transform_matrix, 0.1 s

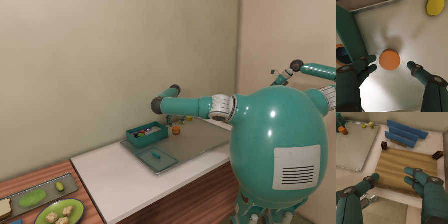R 476 -192 256, 41 49 -77, 76 -65 0, 53, tips 0 -36 145, 12 34 147, -12 35 147. L 471 422 82, 2 1 -100, 32 -95 -1, 66, tips 0 43 145, 12 -41 147, -12 -41 147. Base. Camera -920 487 689, 94 -1 -35, -3 -100 -6
right matrix: 0.502 0.760 0.414 0.476 0.582 -0.650 0.488 -0.192 0.640 -0.004 -0.769 0.256; gripper: 0.053; thumb: 0.000 -0.036 0.145; index: 0.012 0.034 0.147; middle: -0.012 0.035 0.147
left matrix: 0.947 0.320 0.020 0.471 0.319 -0.948 0.014 0.422 0.023 -0.007 -1.000 0.082; gripper: 0.066; thumb: 0.000 0.043 0.145; index: 0.012 -0.041 0.147; middle: -0.012 -0.041 0.147
base: 0.000 0.000 0.000

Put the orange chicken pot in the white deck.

right matrix: 0.499 0.761 0.415 0.476 0.584 -0.649 0.488 -0.192 0.640 -0.001 -0.768 0.255; thumb: 0.000 -0.035 0.145; index: 0.012 0.034 0.146; middle: -0.012 0.034 0.147
left matrix: 0.948 0.320 0.007 0.465 0.320 -0.948 -0.002 0.423 0.006 0.004 -1.000 0.071; gripper: 0.067; index: 0.012 -0.042 0.147
